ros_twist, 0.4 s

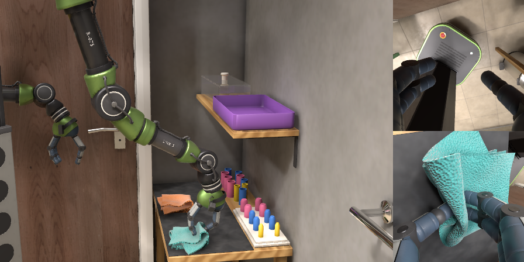R 383 -416 779, -24 26 -93, -63 69 35, 5, tips 0 -10 144, 12 12 146, -12 12 146. L 258 60 955, 0 0 -100, 45 -89 0, 56, tips 0 37 145, 12 -36 147, -12 -36 146. Base. Camera -812 -1319 1480, 77 59 -24, 61 -79 0

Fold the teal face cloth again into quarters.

right_twist: {linear: {x: 0.003, y: -0.002, z: -0.014}, angular: {x: 0.04, y: 0.03, z: 0.00}}
right_gripper: {position: 0.000}
right_thumb: {thumb_x: 0.000, thumb_y: -0.010, thumb_z: 0.006}
right_index: {index_x: 0.000, index_y: 0.009, index_z: 0.004}
right_middle: {middle_x: 0.000, middle_y: 0.008, middle_z: 0.003}
left_twist: {linear: {x: 0.000, y: 0.000, z: 0.000}, angular: {x: 0.00, y: 0.00, z: 0.00}}
left_gripper: {position: 0.056}
left_thumb: {thumb_x: 0.000, thumb_y: 0.000, thumb_z: 0.000}
left_index: {index_x: 0.000, index_y: 0.000, index_z: 0.000}
left_middle: {middle_x: 0.000, middle_y: 0.000, middle_z: 0.000}
cmd_vel: {linear: {x: 0.000, y: 0.000}, angular: {z: 0.000}}
